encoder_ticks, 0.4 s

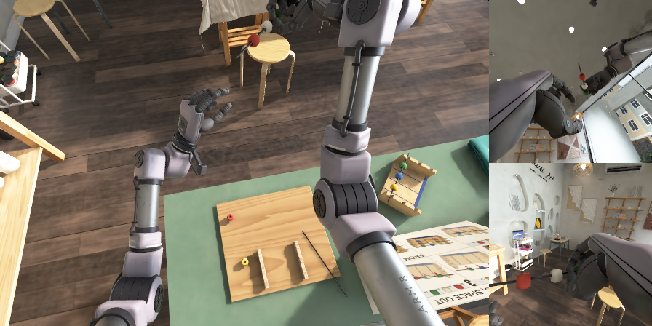R joints 57 -6 85 37 -82 8, 706 -57 485, 16 66 -74, 87 26 42, 0, tips 15 39 109, 21 51 110, 5 44 70, -11 41 62, -27 38 56. L joints 18 2 88 132 -44 -97, 616 49 345, 64 -77 5, -10 -15 -98, 23, tips 15 -20 124, 23 -72 125, 5 -44 74, -11 -40 66, -27 -38 59. Torso joints 555. Base. Head 0 65. Camera 221 0 806, 43 0 -90, 0 -100 0
2700,1974,3013,2469,1113,2138,0,15,39,109,21,51,110,5,44,70,-11,41,62,-27,38,56,2252,2066,3053,3550,1551,950,23,15,-20,124,23,-72,125,5,-44,74,-11,-40,66,-27,-38,59,555,0,0,2048,2048,2783

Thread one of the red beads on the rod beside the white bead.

2615,1951,3002,2263,1244,2204,0,16,43,106,20,46,107,5,44,70,-11,41,62,-27,38,56,2252,2066,3053,3550,1551,950,23,15,-20,124,23,-72,125,5,-44,74,-11,-40,66,-27,-38,59,555,0,0,2048,2049,2783
